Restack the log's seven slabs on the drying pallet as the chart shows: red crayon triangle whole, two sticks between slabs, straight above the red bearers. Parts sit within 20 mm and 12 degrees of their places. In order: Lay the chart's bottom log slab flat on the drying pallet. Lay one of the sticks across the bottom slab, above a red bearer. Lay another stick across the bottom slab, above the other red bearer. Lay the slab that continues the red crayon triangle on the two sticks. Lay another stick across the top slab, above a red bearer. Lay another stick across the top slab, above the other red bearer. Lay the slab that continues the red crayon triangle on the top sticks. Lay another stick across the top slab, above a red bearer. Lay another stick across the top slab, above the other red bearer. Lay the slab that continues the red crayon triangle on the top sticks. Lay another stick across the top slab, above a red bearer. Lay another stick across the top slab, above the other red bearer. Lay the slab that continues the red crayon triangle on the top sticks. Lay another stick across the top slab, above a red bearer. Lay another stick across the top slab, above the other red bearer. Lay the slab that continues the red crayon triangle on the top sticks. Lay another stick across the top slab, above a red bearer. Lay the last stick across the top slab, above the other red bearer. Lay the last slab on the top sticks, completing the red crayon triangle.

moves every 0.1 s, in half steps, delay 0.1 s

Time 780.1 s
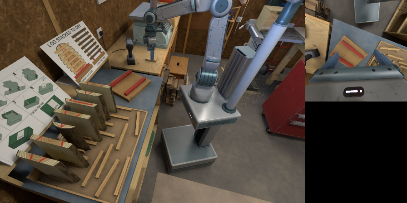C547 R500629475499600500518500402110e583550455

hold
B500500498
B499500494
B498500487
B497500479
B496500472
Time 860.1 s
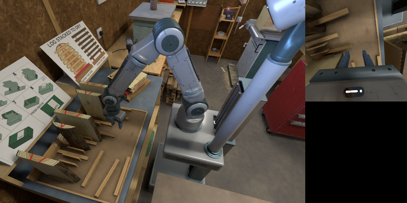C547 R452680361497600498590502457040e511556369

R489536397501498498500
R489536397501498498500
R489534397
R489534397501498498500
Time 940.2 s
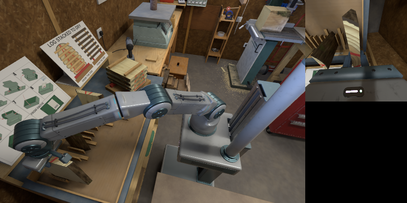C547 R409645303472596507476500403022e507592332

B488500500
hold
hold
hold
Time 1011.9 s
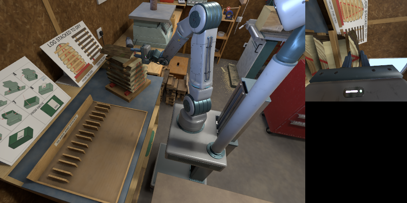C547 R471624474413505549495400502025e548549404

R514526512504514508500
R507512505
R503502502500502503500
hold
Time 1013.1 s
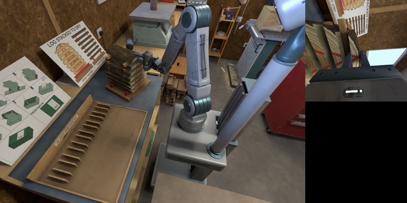C547 R474632477418501557500400501025e544553412

R501508498502500501510
R500506500500500500507
hold
hold
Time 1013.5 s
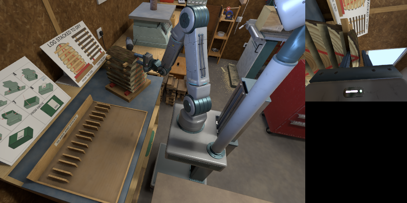C547 R474634477418500557500400500032e544554414

R504500501
R523500506
R545500512
R560500515
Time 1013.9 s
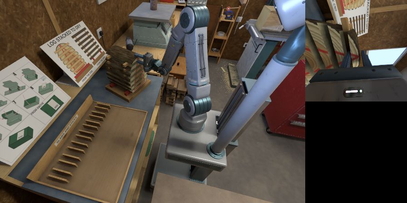C547 R477634478418500557500400500032e546553414

R566496517
R563476515
R559456510500500500540
R557442506500500500540
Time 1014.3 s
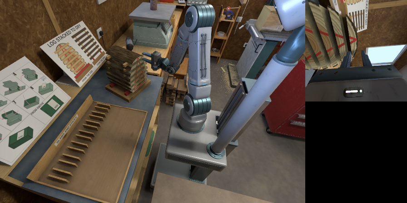C547 R491631481418500557500400500032e552551409

R555436505500500500540
R553438505500500500540
R551442504
R539452503
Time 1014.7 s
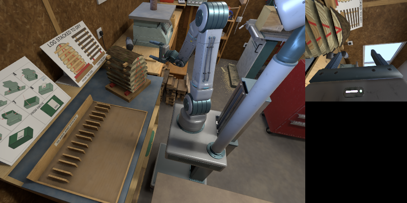C547 R502618481418500557500400500110e558546395

R529464503
R515482503
hold
hold
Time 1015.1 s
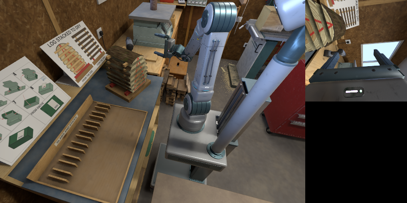C547 R508611482418500557500400500110e559545390

hold
hold
hold
hold
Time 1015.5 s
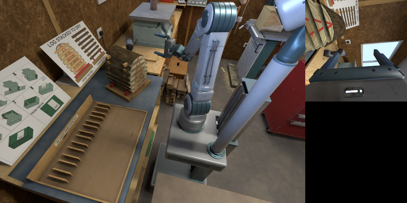C547 R508611482418500557500400500110e559545390

hold
hold
hold
hold
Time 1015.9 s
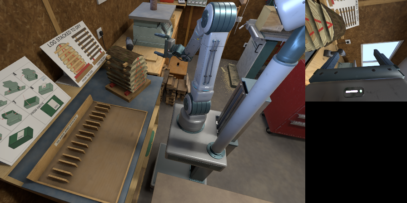C547 R508612482418500557500400500110e559545390

done
